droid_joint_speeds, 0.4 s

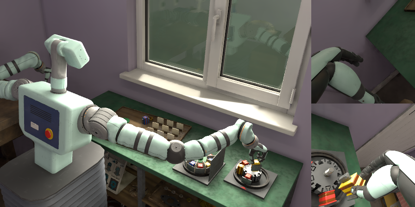R joints 26 75 11 54 73 -79 42, 465 -756 903, 0 1 -100, 65 -76 -1, 9, tips 12 24 104, 13 53 105, 5 38 53. L joints -32 75 55 128 104 -83 43, 357 456 970, 0 0 -100, -100 0 0, 81, tips 13 10 103, 18 -89 104, 3 -90 105. Torso joints 190. Base. Camera -666 -1014 1782, 71 50 -49, 58 -81 1

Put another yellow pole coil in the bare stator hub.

[0.20, -0.12, -0.12, -0.40, -0.15, 0.27, -0.28, 1.00, 0.000, 0.000, 0.000, 0.000, 0.000, 0.000, 0.000, 0.000, 0.000, 0.00, 0.00, 0.00, 0.00, 0.00, 0.00, 0.00, 0.00, 0.000, 0.000, 0.000, 0.000, 0.000, 0.000, 0.000, 0.000, 0.000, 0.000, 0.000, 0.000, 0.000]
